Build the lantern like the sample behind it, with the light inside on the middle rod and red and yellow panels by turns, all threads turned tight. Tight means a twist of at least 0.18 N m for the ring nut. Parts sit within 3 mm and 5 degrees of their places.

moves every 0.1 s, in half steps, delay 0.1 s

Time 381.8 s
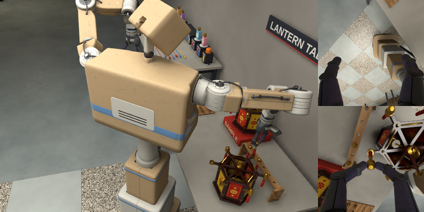C538 R631737480498600498417497444014t500484645i500515646e627638436 L466671576500600500589500455126t500575646i500426647e414596562

hold
R496514501
R496532501
R498552498
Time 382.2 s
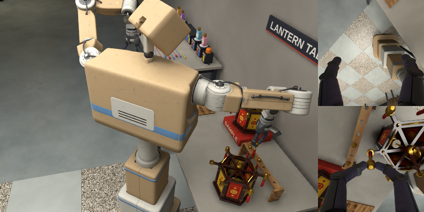C538 R631739480498600498417497444014t500484645i500515646e627638436 L466671576500600500589500455126t500575646i500426647e414596562

R498560498
R498562498
R496552499
R496538499
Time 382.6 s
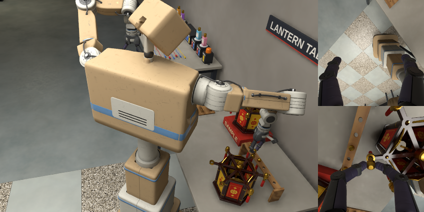C538 R631752480498600497417497444014t500484645i500515646e626644441 L466671576500600500589500455126t500575646i500426647e414596562

R498524498
R498512498
hold
hold
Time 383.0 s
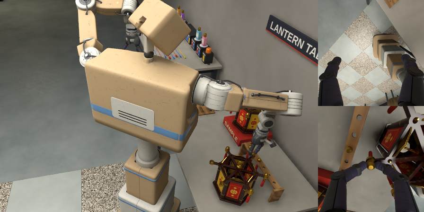C538 R631757480498600498417497444014t500484645i500515646e626647444 L466671576500600500589500455126t500575646i500426647e414596562

hold
Rt500507498i500488496
Rt500499500i500499500
Rt500498500i500502500
Rt500496500i500504500
Rt500493500i500508500
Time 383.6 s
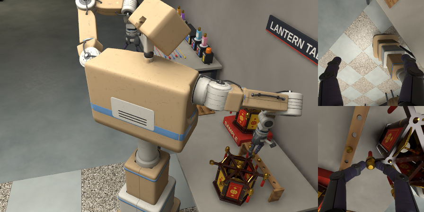C538 R631757480498600498417497444019t500482646i500517647e626647444 L466671576500600500589500455126t500575646i500426647e414596562

Rt500493500i500508500
Rt500496500i500505500
hold
R498484498t500498500i500503500
